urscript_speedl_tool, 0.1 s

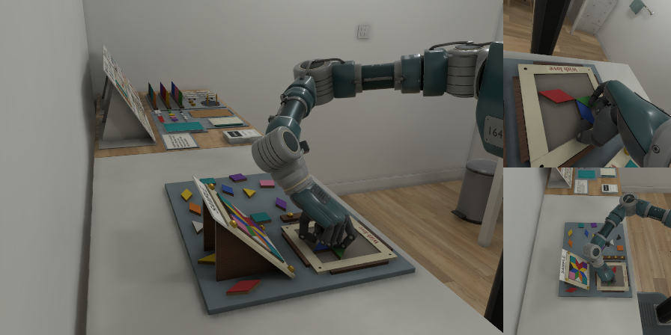R 156 448 714, 2 100 3, 90 0 -44, 19, tips 17 23 107, 17 70 108, 6 45 64, -10 42 58, -22 41 52. Base. Camera 1287, 1 37 93, 100 -2 0

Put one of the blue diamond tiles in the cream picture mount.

speedl(in_tool([0.000, 0.000, 0.000, 0.00, 0.00, 0.00]), a=5)
rq_move(200)
set_thumb([0.000, 0.000, 0.000])
set_index([0.003, 0.012, -0.001])
set_middle([0.000, 0.000, 0.000])
set_ring([0.000, 0.000, 0.000])
set_little([0.000, 0.000, 0.000])
set_base([0.000, 0.000, 0.00])
